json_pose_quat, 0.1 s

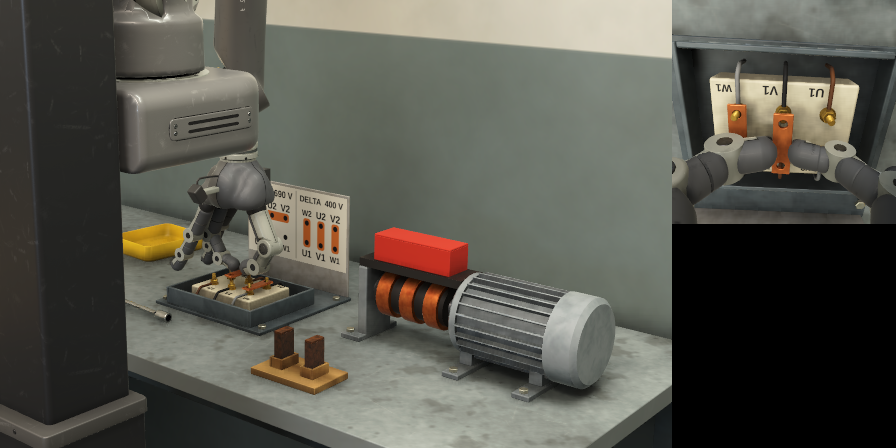R 464 255 59, 0 -1 -100, 0 100 -1, 7, tips 0 -17 159, 30 106 171, 0 13 160, -30 100 174. Base. Camera -714 -910 573, 74 62 -26, 64 -77 1
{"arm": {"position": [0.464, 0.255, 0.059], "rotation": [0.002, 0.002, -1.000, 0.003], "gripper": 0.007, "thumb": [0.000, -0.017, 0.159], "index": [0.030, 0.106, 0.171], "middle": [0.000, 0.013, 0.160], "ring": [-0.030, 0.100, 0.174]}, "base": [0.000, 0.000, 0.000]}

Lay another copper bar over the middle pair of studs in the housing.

{"arm": {"position": [0.464, 0.255, 0.056], "gripper": 0.000, "thumb": [0.000, -0.015, 0.157], "index": [0.030, 0.111, 0.168], "middle": [0.000, 0.008, 0.157]}}
